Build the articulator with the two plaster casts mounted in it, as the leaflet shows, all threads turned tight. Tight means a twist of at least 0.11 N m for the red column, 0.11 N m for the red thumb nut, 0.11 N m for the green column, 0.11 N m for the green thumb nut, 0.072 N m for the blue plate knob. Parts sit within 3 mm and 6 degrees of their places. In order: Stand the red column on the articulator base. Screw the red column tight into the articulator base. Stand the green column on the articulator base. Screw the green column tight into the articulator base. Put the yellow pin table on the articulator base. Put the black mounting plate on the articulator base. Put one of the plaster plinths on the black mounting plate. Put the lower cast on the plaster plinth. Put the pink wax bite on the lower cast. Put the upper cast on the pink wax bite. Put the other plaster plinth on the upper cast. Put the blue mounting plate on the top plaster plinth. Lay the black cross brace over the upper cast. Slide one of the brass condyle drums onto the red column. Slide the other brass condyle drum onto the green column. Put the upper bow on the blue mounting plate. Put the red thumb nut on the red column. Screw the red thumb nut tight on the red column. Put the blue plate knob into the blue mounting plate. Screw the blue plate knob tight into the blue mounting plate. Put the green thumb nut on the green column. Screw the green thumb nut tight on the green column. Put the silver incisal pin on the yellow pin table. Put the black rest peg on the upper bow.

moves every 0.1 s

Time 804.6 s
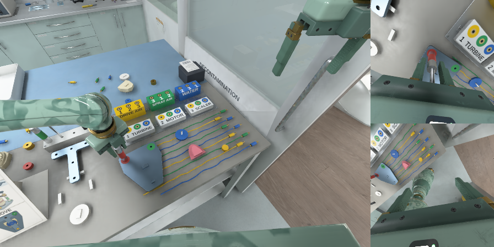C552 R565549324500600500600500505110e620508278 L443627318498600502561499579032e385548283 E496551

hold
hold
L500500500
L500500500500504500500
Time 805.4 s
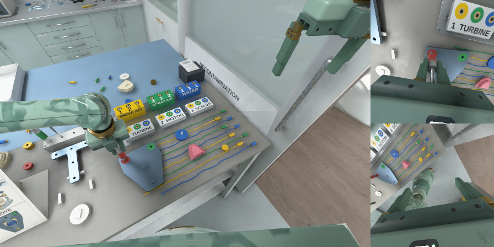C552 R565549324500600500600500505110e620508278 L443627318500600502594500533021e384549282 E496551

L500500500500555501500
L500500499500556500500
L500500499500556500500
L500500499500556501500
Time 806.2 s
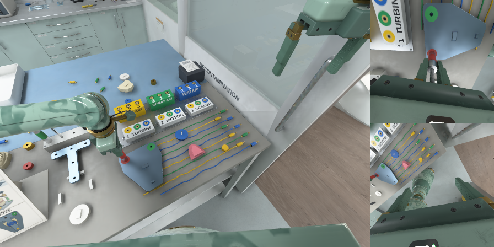C552 R565549324500600500600500505110e619508278 L443627318502600500520500402021e383553280 E496551

L500500499500556501500
L500500499500556500500
L500500499500556500500e501501501
L500500499500556500500
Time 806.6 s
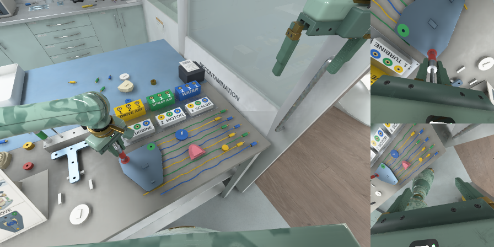C552 R565549324500600500600500505110e620508278 L443627318501600499439500421021e384554280 E496551

L500500499500556500500
L500500499500556500500
L500500499500556500500
L500500499500557501500
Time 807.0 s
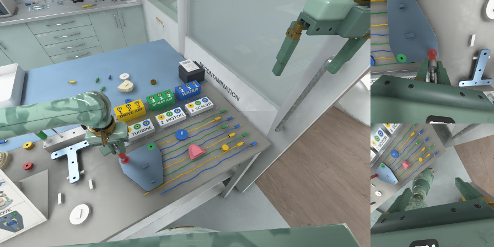C552 R565549324500600500600500505110e620508278 L443627318500600498400500494021e384556280 E496551

L500500499500556501500
L500500499500556500500
L500500500500556501500
L500500500500553501500
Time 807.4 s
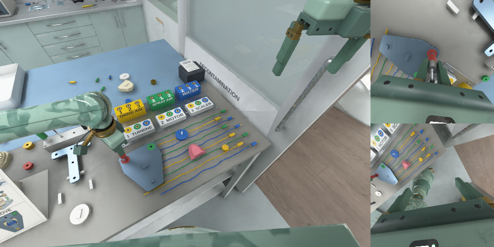C552 R565549324500600500600500505110e620508278 L443627318499600499430500571022e385558279 E496551

L500500500500533501500
L500500500500511501500
hold
hold
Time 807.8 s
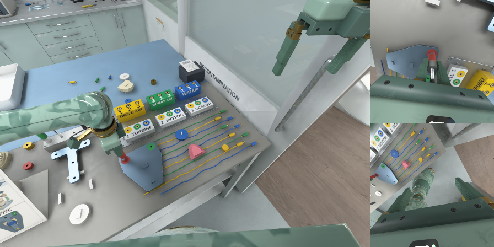C552 R565549324500600500600500505110e620508278 L442627318498600499453500588021e385559279 E496551

L500500500501501500490
hold
hold
L500500499500505500500
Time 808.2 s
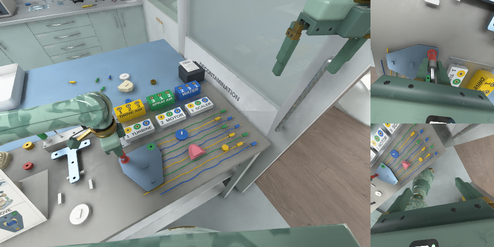C552 R565549324500600500600500505110e619508278 L442627318498600499455500589021e385559279 E496551

L500500500500509500500
L500500500500511500500
L500500499500511500500
L500500499500508501500
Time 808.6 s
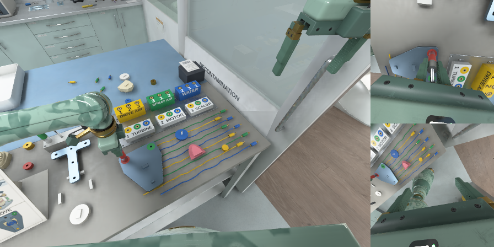C552 R565549324500600500600500505110e620508278 L442627318498600500468500595022e385559279 E496551

hold
hold
L501500500501500500511
hold
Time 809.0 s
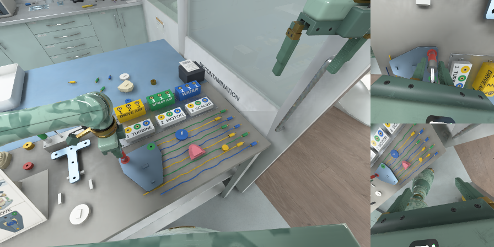C552 R565549324500600500600500505110e620508278 L443627318498600500469499595033e385559279 E496551

hold
hold
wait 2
L500491499
L500479499
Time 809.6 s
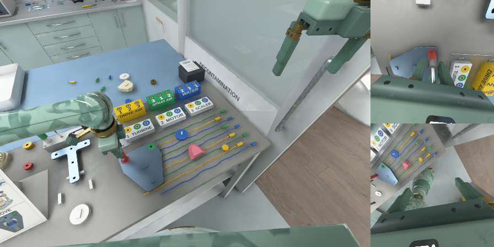C552 R565549324500600500600500505110e620507278 L443625318497600500470499595033e385559279 E496551

L500463500
L497451500499498500500
L485453503500487500500
L472461506500473500510
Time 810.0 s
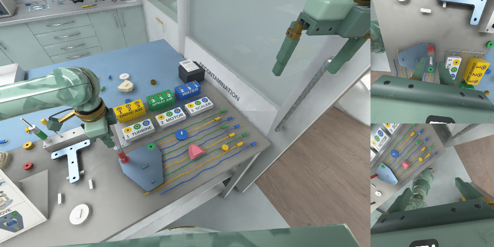C552 R565549324500600500600500505110e619508278 L440607318497600500462499592033e381548278 E496551

L461475509500462499500
L455488510501455500500e483485478
L455494509501453500500e486488480
L458494509501453500500
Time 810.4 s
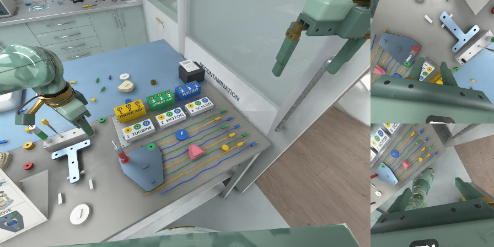C552 R565549324500600500600500506110e620508278 L422600323498600500413499550043e374541269 E496551

L461495509501454500500
L462495509501454500500
L461495508500453500500
L463495507501454500500
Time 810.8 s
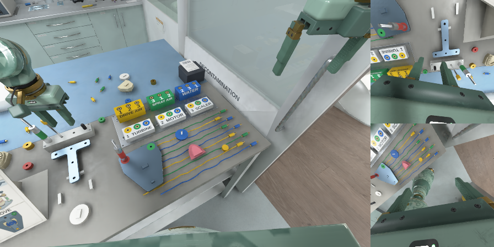C552 R565549324500600500600500505110e620507278 L404598327499600500402499480043e371539264 E496551

L463495508501454501500
L462495508500454500500
L462495508501454500500
L461495508501454501500e499493498
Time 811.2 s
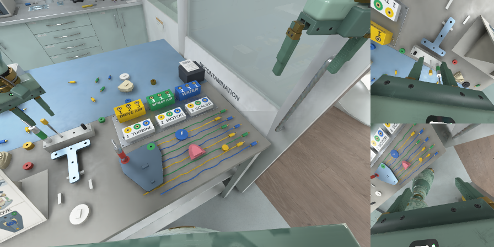C552 R565549324500600500600500505110e620507278 L388596331500600500439500421043e369537261 E496551

L458494509500453500500
L456494510500454500500
L457499510501459500500
L461504508501466500500
